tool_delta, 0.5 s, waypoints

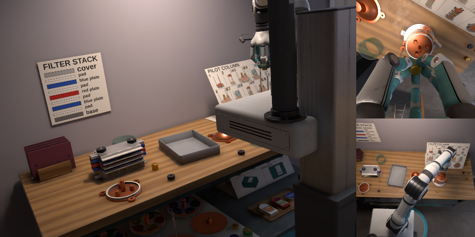R 355 239 1495, 0 100 0, 100 0 4, 16, tips 0 -16 145, 15 -5 145, 10 13 145, -10 13 145, -15 -5 145. Base. Camera 515, -3 28 96, 99 12 0

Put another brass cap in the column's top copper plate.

R500500601500500500485t500514492i481507488m488485489r512483488l519505488 B500500500
